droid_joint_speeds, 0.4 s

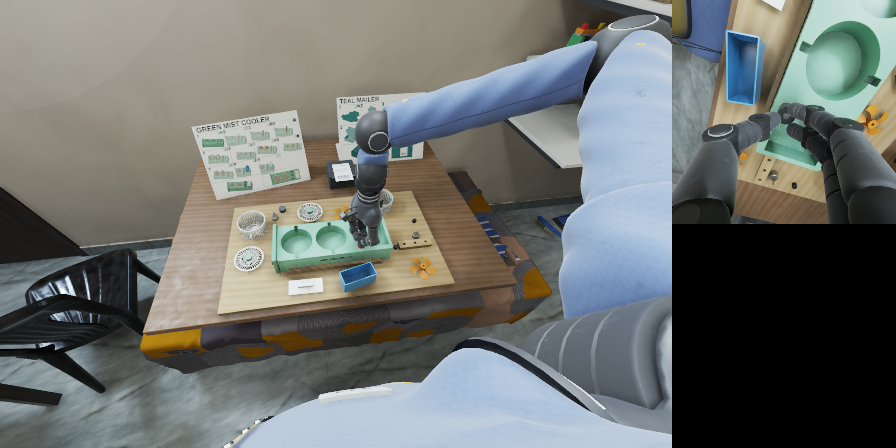R joints 100 50 -116 128 -71 -6 156, 576 -259 937, 0 0 -100, 99 16 0, 7, tips 0 -16 176, 15 14 178, -15 14 178. Torso joints 781. Base. Head -18 50. Camera 130 -30 1593, 61 -19 -77, -30 -95 0

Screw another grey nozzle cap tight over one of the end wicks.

[0.04, -0.01, -0.07, -0.02, 0.05, 0.01, -1.73, 0.94, 0.000, 0.000, 0.000, 0.000, 0.000, 0.000, 0.000, 0.000, 0.000, 0.007, 0.000, 0.000, 0.000, 0.00, 0.00]
